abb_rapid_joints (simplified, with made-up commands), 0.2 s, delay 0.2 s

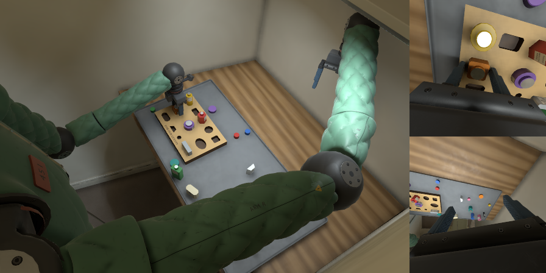R joints 73 15 -66 53 67 -110 13, 974 -126 367, -24 -13 -96, 35 -93 3, 110. L joints 7 17 -3 97 18 -103 -3, 669 366 47, 0 0 -100, -14 -99 0, 56. Torso joints 940. Camera 233 -410 1085, 34 46 -82, 79 -61 -1
T_ROB_R: MoveAbsJ [72.9,14.8,-66.4,52.8,66.8,-109.8,13.3], v10, fine, tool0;
T_ROB_R: g_MoveTo 110.0;
T_ROB_L: MoveAbsJ [7.2,17.1,-3.3,97.0,17.5,-102.8,-2.7], v10, fine, tool0;
T_ROB_L: g_MoveTo 56.0;
Set_torso [939.8];

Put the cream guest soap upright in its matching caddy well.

T_ROB_R: MoveAbsJ [72.9,14.9,-66.4,52.8,66.8,-109.8,13.3], v10, fine, tool0;
T_ROB_L: MoveAbsJ [7.0,16.3,-3.4,101.8,17.2,-107.2,-0.2], v200, fine, tool0;
